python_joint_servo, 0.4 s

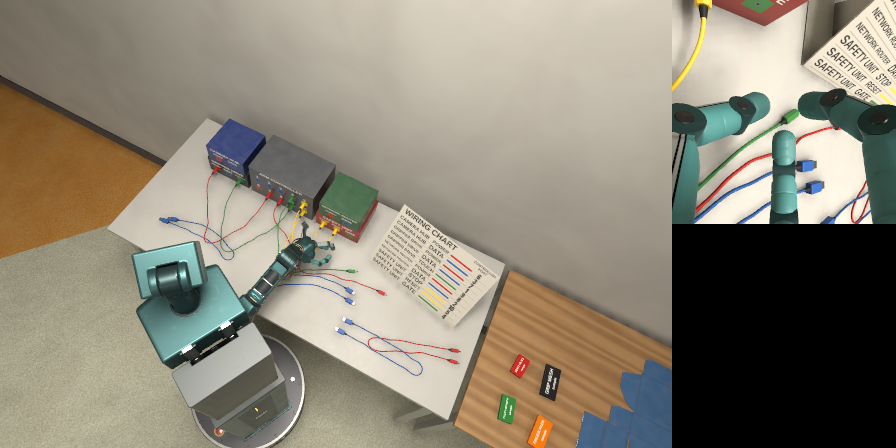R joints 78 8 106 15 -69 75, 155 -514 900, -27 -79 -55, -92 4 40, 25, tips 0 -20 152, 18 10 152, -18 10 152. Torso joints 680. Base. Camera -364 -35 2449, 34 -33 -88, -58 -81 8
arm.servo_j([1.354, 0.144, 1.843, 0.258, -1.201, 1.313])
arm.gripper.move(0.025)
arm.move_thumb(0.000, -0.020, 0.152)
arm.move_index(0.018, 0.010, 0.152)
arm.move_middle(-0.018, 0.010, 0.152)
torso.move(0.680)
base.move(0.000, 0.000, 0.000)

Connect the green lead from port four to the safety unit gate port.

arm.servo_j([1.366, 0.138, 1.723, 0.062, -1.054, 1.553])
arm.move_thumb(0.000, -0.021, 0.152)
